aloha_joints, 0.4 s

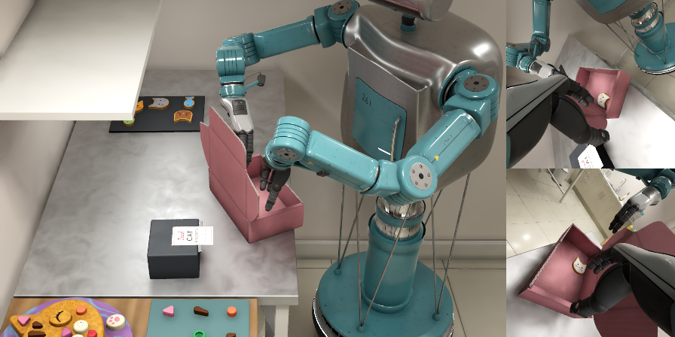R joints 74 35 -55 104 78 -74 -16, 511 -79 999, 12 0 -99, 29 96 4, 72, tips 15 3 124, 21 90 125, 4 90 126. L joints 83 22 -42 67 88 -105 -85, 573 147 1047, 29 -3 -96, 51 85 13, 62, tips 15 -9 124, 21 -85 125, 4 -85 126. Torso joints 280. Base. Camera 1224 1133 2015, -42 -68 -60, -85 52 0
[1.450, 0.385, -0.730, 1.178, 1.530, -1.832, -1.481, 0.64, 0.015, -0.009, 0.124, 0.021, -0.085, 0.125, 0.004, -0.085, 0.126, 1.299, 0.607, -0.967, 1.810, 1.363, -1.291, -0.271, 0.75, 0.015, 0.003, 0.124, 0.021, 0.090, 0.125, 0.004, 0.090, 0.126, 0.280, 0.000, 0.000, 0.000]

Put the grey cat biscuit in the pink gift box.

[1.450, 0.385, -0.731, 1.177, 1.529, -1.832, -1.482, 0.65, 0.015, -0.007, 0.124, 0.021, -0.086, 0.125, 0.004, -0.086, 0.126, 1.206, 0.926, -0.855, 1.889, 1.533, -1.271, -0.398, 0.76, 0.015, 0.003, 0.124, 0.021, 0.090, 0.125, 0.004, 0.091, 0.126, 0.281, 0.000, 0.000, 0.000]
